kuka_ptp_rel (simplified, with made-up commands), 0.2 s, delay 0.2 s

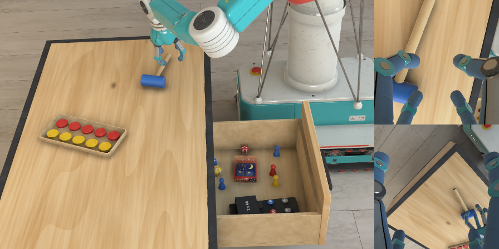R joints 95 53 -62 122 95 -97 0, 413 -133 691, 0 0 -100, 0 100 0, 126, tips 0 -73 123, 72 0 123, 0 72 123, -72 0 123. L joints 60 44 -60 99 73 -75 115, 449 137 447, -12 -25 -96, -56 -78 28, 55, tips 0 34 123, 34 0 123, 0 -34 123, -34 0 123. Torso joints 134. Camera 332 1707 1463, 4 -77 -63, -100 -1 -6

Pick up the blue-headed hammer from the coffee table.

L: PTP_REL {A1 5.29, A2 -3.82, A3 -5.96, A4 -3.01, A5 -1.38, A6 0.38, A7 -2.03}
L: GRIP(55.6)
